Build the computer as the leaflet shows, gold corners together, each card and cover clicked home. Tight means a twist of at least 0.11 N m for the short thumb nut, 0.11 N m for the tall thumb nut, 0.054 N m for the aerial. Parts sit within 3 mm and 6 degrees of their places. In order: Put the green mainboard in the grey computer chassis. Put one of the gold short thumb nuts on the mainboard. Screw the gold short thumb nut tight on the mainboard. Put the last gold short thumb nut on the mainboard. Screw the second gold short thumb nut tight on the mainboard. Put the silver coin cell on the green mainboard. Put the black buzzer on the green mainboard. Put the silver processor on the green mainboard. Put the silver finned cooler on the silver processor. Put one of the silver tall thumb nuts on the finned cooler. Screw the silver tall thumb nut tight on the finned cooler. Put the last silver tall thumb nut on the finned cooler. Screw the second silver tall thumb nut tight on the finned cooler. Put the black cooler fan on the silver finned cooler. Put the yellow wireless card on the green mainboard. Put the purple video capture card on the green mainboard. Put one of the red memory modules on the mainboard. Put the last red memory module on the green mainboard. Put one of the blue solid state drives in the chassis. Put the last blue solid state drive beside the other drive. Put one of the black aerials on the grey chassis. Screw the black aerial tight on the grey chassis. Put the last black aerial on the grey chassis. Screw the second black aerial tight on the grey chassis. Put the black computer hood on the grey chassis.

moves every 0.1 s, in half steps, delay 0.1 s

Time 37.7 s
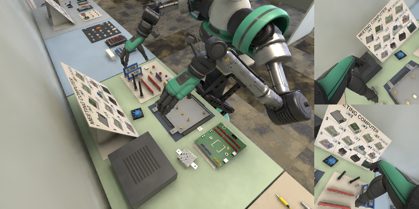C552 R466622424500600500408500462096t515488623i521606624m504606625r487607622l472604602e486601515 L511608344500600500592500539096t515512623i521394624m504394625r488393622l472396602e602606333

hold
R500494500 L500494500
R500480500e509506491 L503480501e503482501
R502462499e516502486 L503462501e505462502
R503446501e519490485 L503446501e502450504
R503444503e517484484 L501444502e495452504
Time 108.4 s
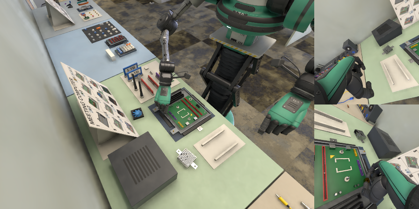C552 R503667380500600499479499402005t517532607i518560608m507544567r490540559l479540554e508609488 L585618322500600500573500568024t517480607i516426608m506456574r490460566l479461559e679598365

R500502500498502501500t502511494i502488493m500500497r500501498l500501498
R498502501498512501500t502513493i503486492m500501498r500501498
R498500501500524500500t502515491i503484490m500501498r500501499l500501499
R500500500500532500500t502517490i502482489r500501499
R502500499500534500500t504519489i500482488r500502499
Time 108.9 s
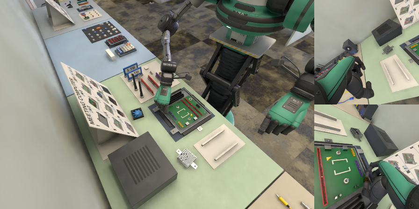C552 R503667380500600498468498405004t516533606i522559608m507545563r490542556l478541551e510610489 L585618322500600500573500568024t517480607i516426608m506456574r490460566l479461559e679598365

R500500500500534500500t505517490i501483489
R498500501500534500500t505519488i503481487
R497500499500532500500t504517490i503482489e515512489
R498500501499532498500t504519488i504481487
R498500501499532498500t504517489i504483488
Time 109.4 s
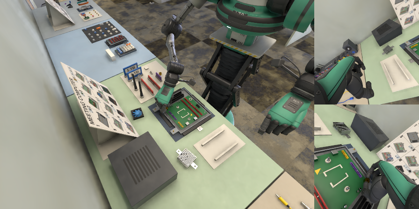C552 R503667380499600498442498419005t517532607i519559609m507545562r490543556l478542551e515615487 L585618322500600500573500568024t517480607i516426608m506456574r490460566l479461559e679598365

R500500500500534500500t503517490i502483489
R500500500500534500500t503512493i502487492m500501499r499500499l500501499
R500500500500530500500t502509495i502490494
R500500500500518500500t503511494i502488493
Rt502510494i502489493m500500501
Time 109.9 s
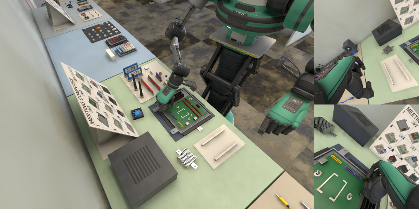C552 R503667380500600498421499439005t517532607i518560609m507546562r490543555l478542550e520618482 L585618322500600500573500568024t517480607i516426608m506456574r490460566l479461559e679598365

Rt502509495i502490494r500500501l501499501
R499500498500500500500
hold
Rt501510494i502489493
Rt501509496i501491495
Rt500503499i500497499
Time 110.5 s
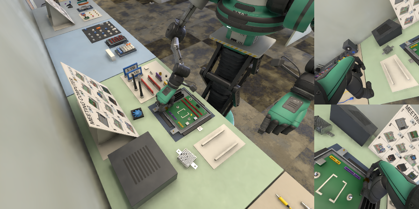C552 R503667380500600498420499440005t518532607i519560609m507546563r490543556l478542551e521619482 L585618323500600500573500568024t517480607i516426608m506456574r490460566l479461559e679598365

Rt500499500i500501500
Rt500498500i500502500
Rt501498500i500503500
R500500500t501497500i500503500
Rt500494501i499506500m500499502r500499501l500499501
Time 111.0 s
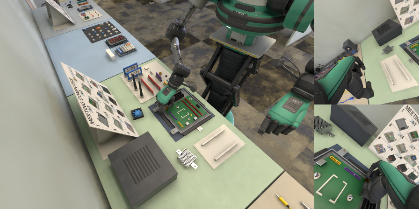C552 R503667379500600498420499439009t518530607i519562609m507546563r490543556l478542551e521619482 L585618322500600500573500568024t517480607i516426608m506456574r490460566l479461559e679598365

Rt499495500m500498506r500500503l500499504
Rt499498499i499504499m500498507r500499504l500499503
Rt499501499m500499507r500497505l501499505
Rm500500505r500498506l501499504
Rm500500504l500500503
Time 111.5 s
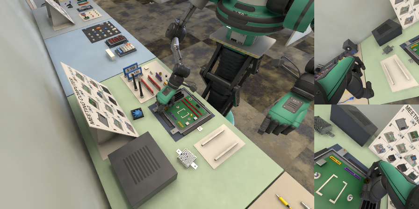C552 R503667379500600498420499439015t517526606i518568608m507543571r490540561l478540556e521619482 L585618322500600500573500568024t517480607i516426608m506456574r490460566l479461559e679598365

Rr500501503l500500502
Rr500500502
hold
R500500500500498500500l501500501
R500500500500488500500
R500498500500474500500
R501498502500468500500
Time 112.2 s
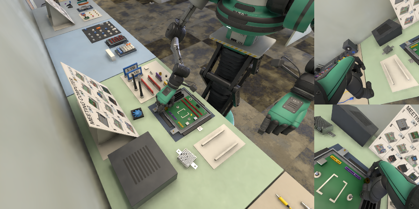C552 R503667379500600498422499437014t517526606i518568608m507543574r490540566l479540559e520618482 L585618322500600500573500568024t517480607i516426608m506456574r490460566l479461559e679598365

R501498502500468500500
R501500502500468500500e474482516
R500498500500466500500
R500498500500466500500
R500498500500468500500
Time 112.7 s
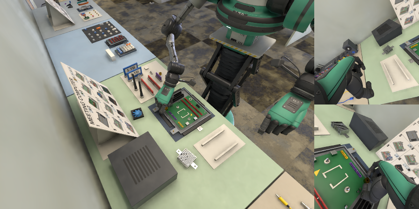C552 R503667380499600498444498417014t517526606i518568608m507543574r490540566l479540559e514615486 L585618322500600500573500568024t517480607i516426608m506456574r490460566l479461559e679598365

R500498500500468500500
R499498503500468500500
R500498500500468500500
R500500500500470500500
R500500500500480500500
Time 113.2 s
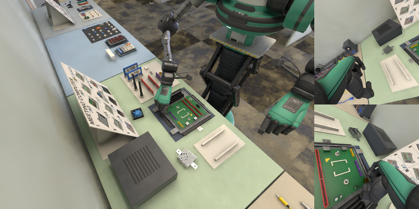C552 R503667380499600499471499404014t517526606i518568608m507543574r490540566l479540559e510610488 L585618322500600500573500568024t517480607i516426608m506456574r490460566l479461559e679598365

hold
hold
hold
hold
R501502502499500498500
R501504502
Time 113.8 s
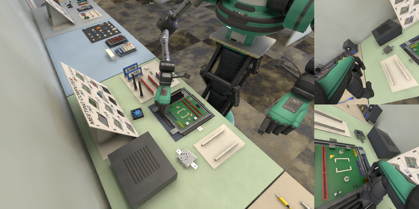C552 R503667380499600499479498402014t517526606i518568608m507543574r490540566l479540559e508609489 L585618322500600500573500568024t517480607i516426608m506456574r490460566l479461559e679598365

R500504500
hold
hold
Rt500503500i500497500
Rt500505500i500495500
Ri500495500
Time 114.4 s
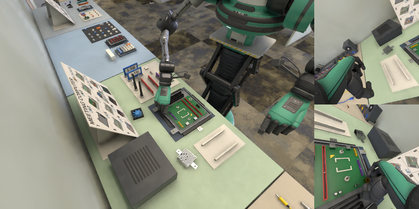C552 R503667380500600498479498402013t517527606i518567608m507543574r490540566l479540559e508609489 L585618322500600500573500568024t517480607i516426608m506456574r490460566l479461559e679598365

Ri500495500
Ri500495500
Rt500501500i500495500
Rt500503500i500500499
R501500502t501505497i501493496m500500499r500500499l500500499
Rt502513493i503487492m500500497r500500497l500500497
